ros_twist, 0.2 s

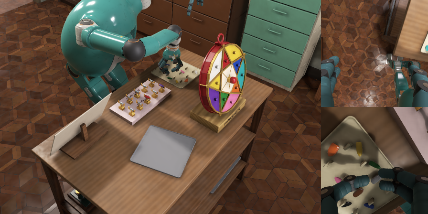R 426 -21 38, -4 -4 -100, -71 -70 6, 14, tips 0 -17 128, 12 14 130, -12 15 130. L 362 379 211, 1 0 -100, 0 -100 0, 126, tips 0 75 145, 12 -74 147, -12 -74 147. Base. Camera 1063 -1255 1090, -35 64 -68, 87 50 2

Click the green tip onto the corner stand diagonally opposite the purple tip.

right_twist: {linear: {x: 0.008, y: -0.011, z: -0.004}, angular: {x: 0.08, y: -0.06, z: 1.52}}
right_gripper: {position: 0.016}
right_thumb: {thumb_x: 0.000, thumb_y: 0.000, thumb_z: 0.000}
right_index: {index_x: 0.000, index_y: 0.000, index_z: 0.000}
right_middle: {middle_x: 0.000, middle_y: 0.000, middle_z: 0.000}
left_twist: {linear: {x: 0.000, y: 0.000, z: 0.000}, angular: {x: 0.00, y: 0.00, z: 0.00}}
left_gripper: {position: 0.126}
left_thumb: {thumb_x: 0.000, thumb_y: 0.000, thumb_z: 0.000}
left_index: {index_x: 0.000, index_y: 0.000, index_z: 0.000}
left_middle: {middle_x: 0.000, middle_y: 0.000, middle_z: 0.000}
cmd_vel: {linear: {x: 0.000, y: 0.000}, angular: {z: 0.00}}
